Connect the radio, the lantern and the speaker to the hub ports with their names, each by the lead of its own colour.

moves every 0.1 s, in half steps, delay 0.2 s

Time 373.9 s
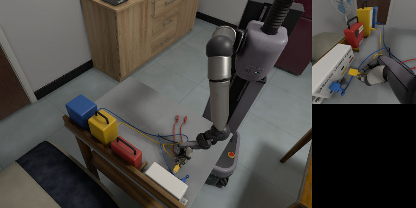C547 R536685345469566432425527561000t513533604i513547605m505538552r492536546e560591403

Ri501495498m500500501r500500501
Rt501504499m500500502
Rt500503499i500496499m500500502r500499502
Rm500500502r500499502
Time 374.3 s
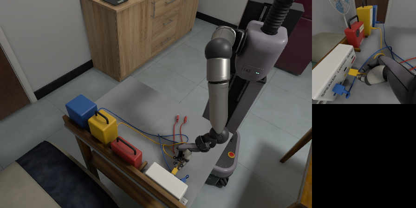C547 R535685343468566432426528562000t513533604i514548605m505537554r492536548e560593403

Rm500500502
Rr500500501
hold
hold
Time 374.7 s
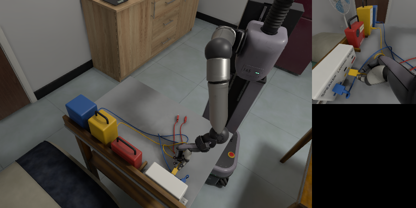C547 R535685343468566432426528562000t513533604i513547606m505537556r492535550e560593403

R500498502491504497500t500503499m500500501r500500501
R500500500485506495500t500502499i500497499
R498502500478508492500i500498499m500499502r500499502
R498502500478510492500
R498502500483508493500t501505499i501496499
